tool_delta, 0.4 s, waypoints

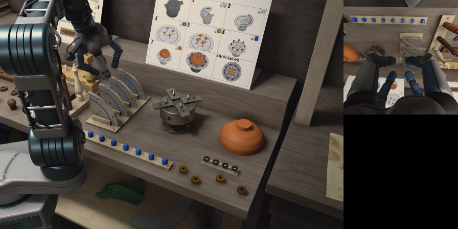R -208 529 955, 19 95 26, -34 -18 92, 40, tips 0 -30 157, 29 0 158, 0 29 158, -29 0 158. Base. Camera 786, 0 60 80, 100 0 0

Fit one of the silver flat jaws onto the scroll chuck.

R499499500500500501501t500500500i500500500m500500500r500500500 B500500517
